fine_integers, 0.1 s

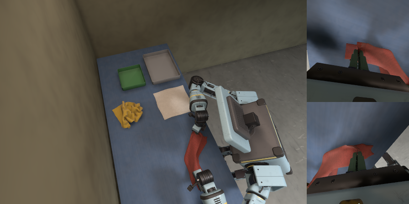R 370 -96 899, -2 9 -100, -59 -81 -6, 2. L 402 237 893, 4 -9 -100, 37 -93 10, 4. Base. Camera 621 495 2179, 5 -55 -83, -100 -3 -4
36972,-9644,89928,-29137,9417,645,231,40247,23746,89250,29909,5701,270,400,0,0,0

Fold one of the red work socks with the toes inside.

34473,-9542,87128,-29160,9391,657,0,37457,23951,86450,29897,5718,139,549,18,4,-1
